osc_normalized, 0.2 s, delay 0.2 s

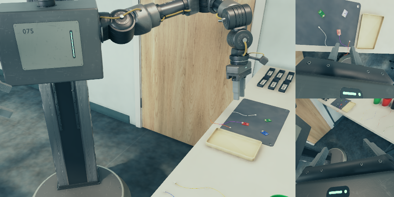R 482 -78 293, -20 78 -59, 98 20 -8, 110. L 288 669 126, 20 4 -98, 61 -79 9, 34. Camera 1181 144 645, -86 17 -48, 19 98 0

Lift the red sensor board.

[0.000, 0.000, 0.000, 0.000, 0.000, 0.000, -1.00, 0.014, 0.057, -0.122, -0.045, 0.093, 0.179, 0.38]
